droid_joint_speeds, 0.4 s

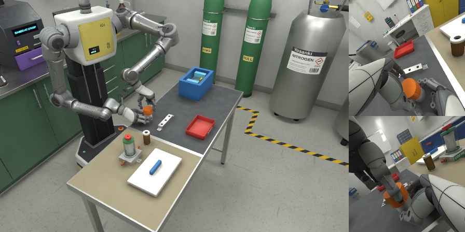R joints -12 7 -19 104 -155 23 -128, 499 4 29, 38 82 -42, 91 -42 0, 41, tips 14 20 134, 26 77 136, 7 77 135, -11 47 60. L joints 86 22 -100 104 -126 90 -43, 500 10 88, -1 -1 -100, -86 -51 1, 43, tips 12 -10 134, 16 -91 136, 7 -47 80, -11 -44 71. Torso joints 752. Base. Camera 1391 -816 937, -51 62 -60, 77 64 0

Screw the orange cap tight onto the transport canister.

[0.00, 0.00, 0.00, 0.00, 0.00, 0.00, 0.00, 0.75, 0.000, 0.000, 0.000, 0.000, 0.000, 0.000, 0.000, 0.000, 0.000, 0.000, 0.000, 0.000, -0.03, -0.26, 0.02, -0.82, 1.01, 0.33, 1.19, 0.59, 0.000, 0.000, 0.000, 0.000, 0.000, 0.000, 0.000, 0.000, 0.000, 0.000, 0.000, 0.000, 0.001, 0.000, 0.000, 0.000]
